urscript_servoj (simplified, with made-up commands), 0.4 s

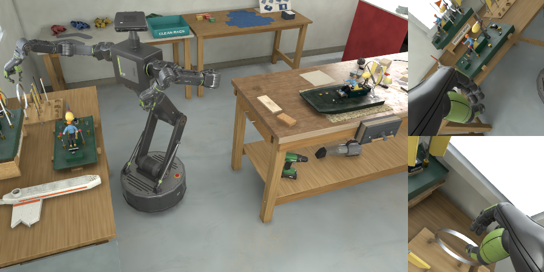R joints 71 72 -45 86 60 -85 33, 519 -526 264, 1 1 -100, 88 -47 1, 24, tips 15 27 125, 23 67 125, 6 66 125, -10 40 67, -21 39 59. L joints 77 103 -52 120 127 -79 -33, 297 358 294, 0 -1 -100, -57 82 0, 5, tips 15 -37 125, 24 -57 126, 6 -57 125, -10 -40 66, -21 -39 60. Torso joints 459. Base. Camera 1278 1401 1231, -64 -45 -62, -58 81 1
right: servoj([1.2308, 1.2494, -0.7789, 1.4933, 1.0423, -1.4797, 0.5837])
right: rq_move(191)
right: set_thumb([0.015, 0.027, 0.125])
right: set_index([0.023, 0.067, 0.125])
right: set_middle([0.006, 0.066, 0.125])
right: set_ring([-0.010, 0.040, 0.067])
right: set_little([-0.021, 0.039, 0.059])
left: servoj([1.3501, 1.7984, -0.9119, 2.0899, 2.2134, -1.3844, -0.5774])
left: rq_move(241)
left: set_thumb([0.015, -0.037, 0.125])
left: set_index([0.024, -0.057, 0.126])
left: set_middle([0.006, -0.057, 0.125])
left: set_ring([-0.010, -0.040, 0.066])
left: set_little([-0.021, -0.039, 0.060])
set_torso([0.459])
set_base([0.000, 0.000, 0.0000])

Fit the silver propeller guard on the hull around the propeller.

right: servoj([1.1998, 1.2660, -0.7869, 1.4674, 0.9793, -1.4758, 0.6881])
right: rq_move(190)
right: set_middle([0.006, 0.067, 0.125])
left: rq_move(240)
left: set_thumb([0.015, -0.036, 0.125])
left: set_little([-0.021, -0.040, 0.059])
set_base([0.000, 0.000, -0.0001])
